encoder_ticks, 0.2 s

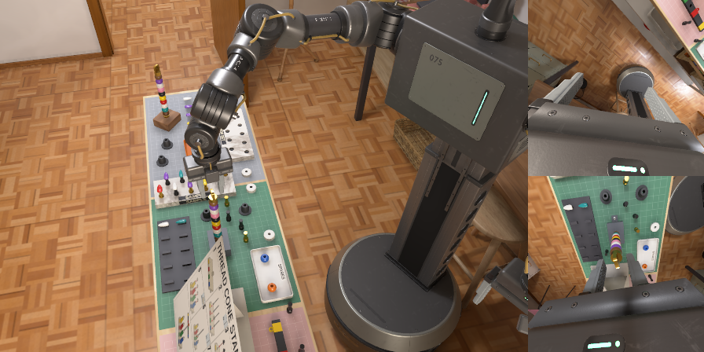R joints 103 20 -120 60 -73 23 61, 654 -279 258, 0 0 -100, -94 35 0, 37. L joints -39 135 41 107 -72 29 142, 484 402 403, 0 0 -100, 0 -100 0, 110. Torso joints 838. Camera 1032 405 1160, -42 -52 -74, -78 63 0
3217,2270,680,2735,1219,2312,2748,37,1601,3588,2513,3261,1234,2383,3659,110,838

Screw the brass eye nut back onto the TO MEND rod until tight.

3251,2266,682,2731,1186,2334,2736,37,1601,3587,2512,3262,1234,2382,3659,110,838
